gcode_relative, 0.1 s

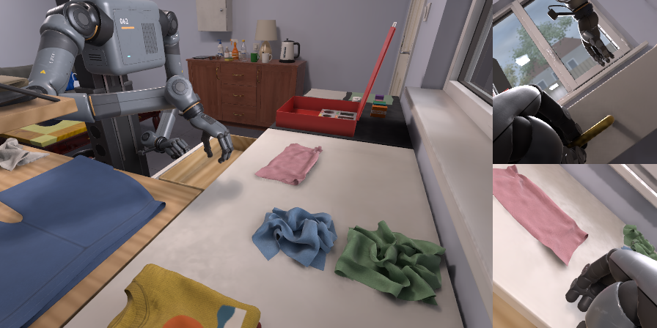R 540 -196 831, 0 0 -100, 100 6 0, 33, tips 17 22 124, 26 72 125, 6 72 125, -15 72 121. L 282 -28 682, 78 -12 -61, -61 7 -79, 0, tips 17 -44 121, 24 -56 124, 6 -52 123, -13 -51 120. Base. Camera 920 -859 1199, -34 81 -47, 92 39 0

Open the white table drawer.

T1 G91 G1 X0.0 Y0.0 Z0.0 A0.0 B0.0 C0.0 S33.0
T2 G91 G1 X-1.4 Y0.4 Z0.0
